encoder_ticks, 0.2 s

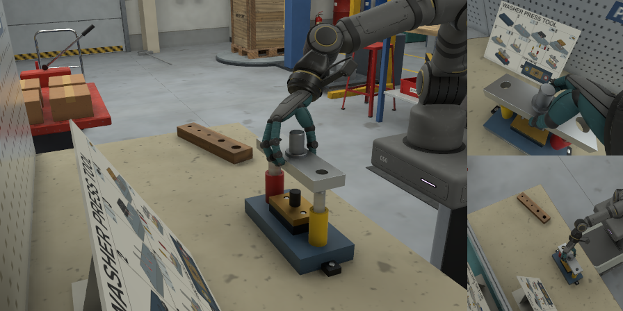R joints -60 36 -62 90 73 43 -20, 582 206 153, 0 46 -89, 100 0 0, 50, tips 12 8 105, 20 70 105, 5 71 105. Torso joints 533. Base. Camera 927 811 442, -33 -86 -38, -93 37 -3
1369,2461,1341,3077,2879,2541,1815,50,12,8,105,20,70,105,5,71,105,533,0,0,2048

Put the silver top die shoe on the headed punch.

1374,2460,1350,3087,2892,2532,1806,35,16,40,98,19,54,103,5,55,101,533,0,0,2048
